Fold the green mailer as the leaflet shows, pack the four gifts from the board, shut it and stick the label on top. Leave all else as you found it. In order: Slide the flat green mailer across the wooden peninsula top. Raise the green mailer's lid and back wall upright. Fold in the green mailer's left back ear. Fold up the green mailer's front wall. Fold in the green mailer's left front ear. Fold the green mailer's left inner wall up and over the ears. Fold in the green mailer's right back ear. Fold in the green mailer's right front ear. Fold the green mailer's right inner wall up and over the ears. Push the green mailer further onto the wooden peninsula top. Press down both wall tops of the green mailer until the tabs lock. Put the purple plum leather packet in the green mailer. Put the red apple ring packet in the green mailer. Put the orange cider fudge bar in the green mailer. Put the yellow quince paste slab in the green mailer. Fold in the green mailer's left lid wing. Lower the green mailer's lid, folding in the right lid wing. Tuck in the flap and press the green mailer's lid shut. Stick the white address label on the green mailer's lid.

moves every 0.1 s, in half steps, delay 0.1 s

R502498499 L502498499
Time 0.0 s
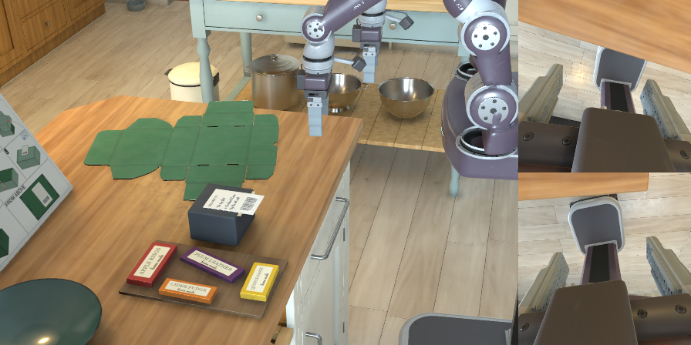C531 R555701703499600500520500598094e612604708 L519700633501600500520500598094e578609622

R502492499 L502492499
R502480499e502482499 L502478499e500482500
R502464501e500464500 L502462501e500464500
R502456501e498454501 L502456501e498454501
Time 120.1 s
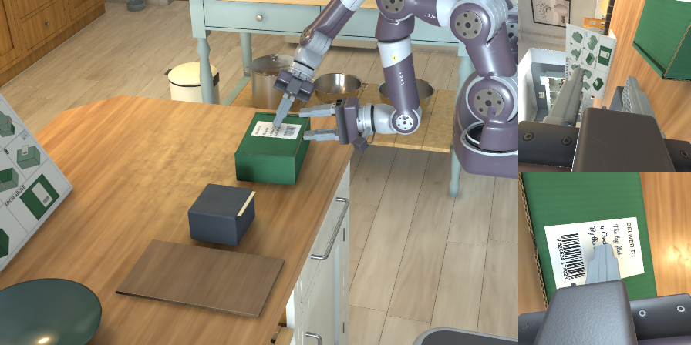C531 R493723681453578459412458520000e570629699 L509703639404516523515599496059e562627632

R502500499 L498488480
R506488498
R513476496 L501498502
R535476492
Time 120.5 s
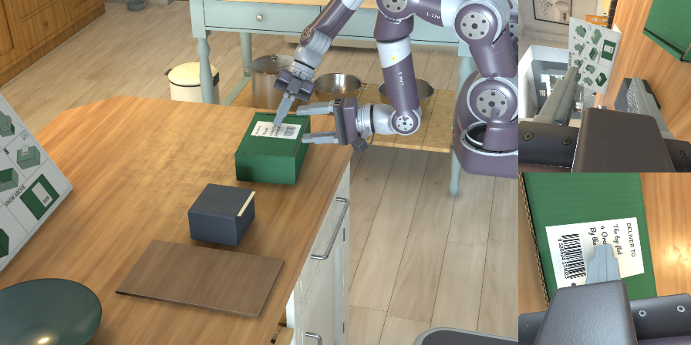C531 R494722681453578460412458520000e570629698 L508701635404516522515599497060e561623624

R555490488
R547510490
R524522495
R506520498
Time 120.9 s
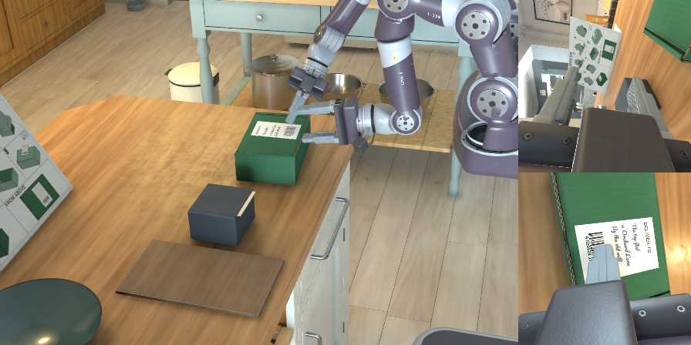C531 R502722679453578460412457520000e574624697 L509700635404515522515599497060e561623624

R502510499
R502502499
R504494501
R507456510498500501500
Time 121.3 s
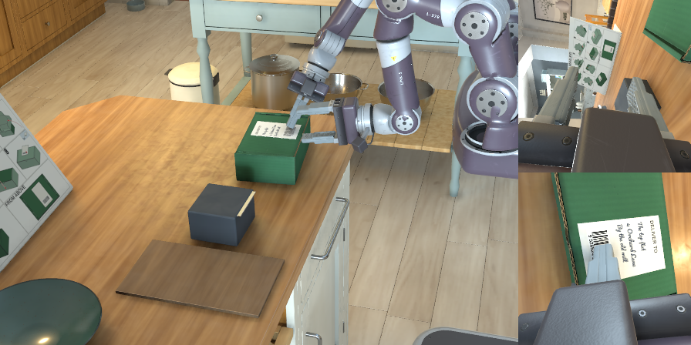C531 R502723679453578459412457520000e574625697 L508701635404515522515599497060e561623624

R511416524496498501510
R522412552490496503507
R534432580486494502523
R541446594484492503500
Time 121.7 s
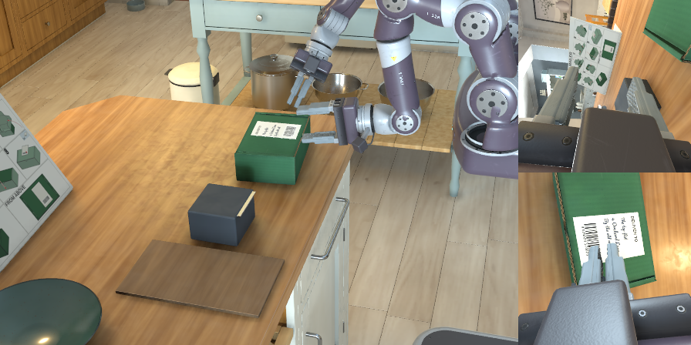C531 R505710686452576455412457521004e579617701 L509701635404515522515599497060e561623624

R542448600484490503532
R542448598482492503500
R539452591484492503519
R528468559490494503500
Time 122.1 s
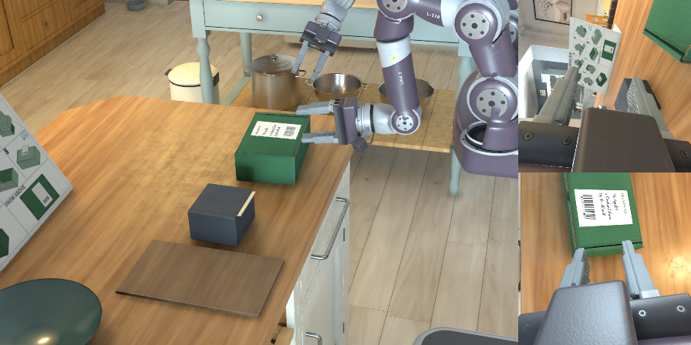C531 R514699707454569444412458521055e586614714 L508701635404515522515599497060e561623624

R513486523
hold
hold
hold
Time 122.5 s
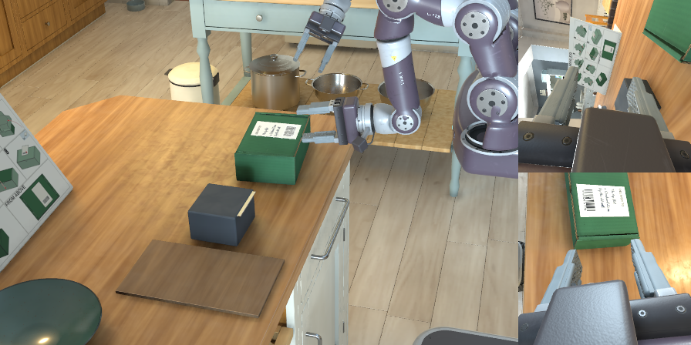C531 R516697712454567442412458520060e588614719 L509701635404515522515599497060e561623624

hold
hold
hold
hold
hold
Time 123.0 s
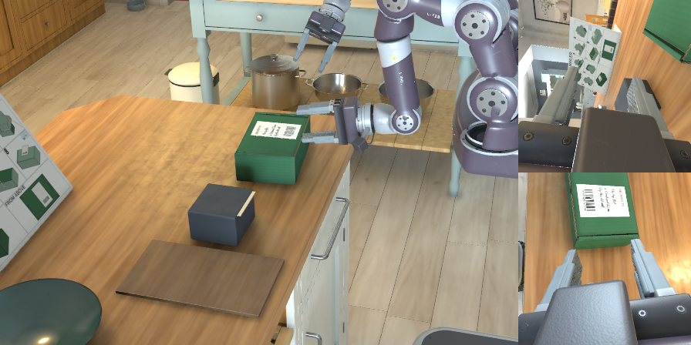C531 R516697712454567442412458520060e588614719 L509701635404515522515599497060e561623624

hold
hold
hold
hold
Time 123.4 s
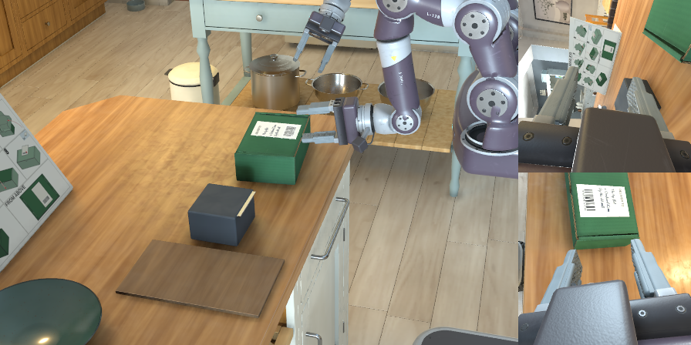C531 R516697712454567442412458520060e588614719 L509701635404515522515599497060e561623624

hold
hold
hold
hold
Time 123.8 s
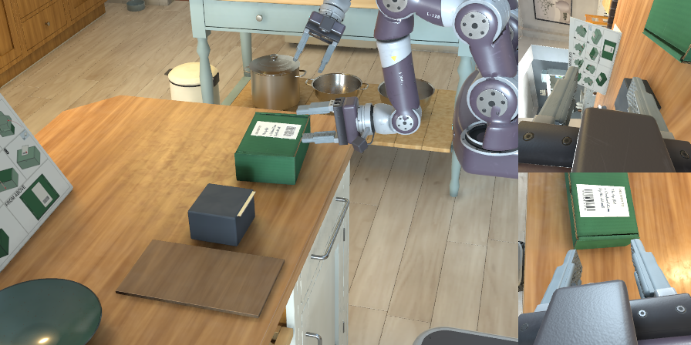C531 R516697712454567442412458520060e588614719 L509701635404515522515599497060e561623624

done
